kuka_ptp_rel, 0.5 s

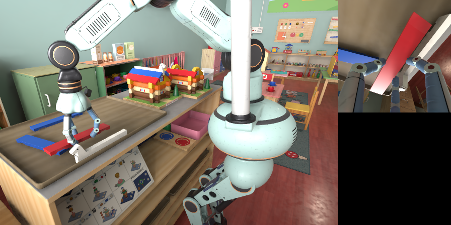R joints -56 45 78 -9 52 -118, 317 498 885, 0 0 -100, -100 2 0, 53, tips 0 -31 148, 31 19 148, -29 20 147. Torso joints 265. Base. Camera -218 783 1197, 51 -76 -40, -83 -56 1

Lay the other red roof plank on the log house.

PTP_REL {A1 -0.15, A2 -2.20, A3 0.10, A4 0.22, A5 2.04, A6 -0.24}
GRIP(36.9)
SET_thumb({thumb_x 0.0, thumb_y -8.5, thumb_z 1.8})
SET_index({index_x -6.8, index_y 2.6, index_z -2.8})
SET_middle({middle_x 0.9, middle_y -0.5, middle_z -1.8})
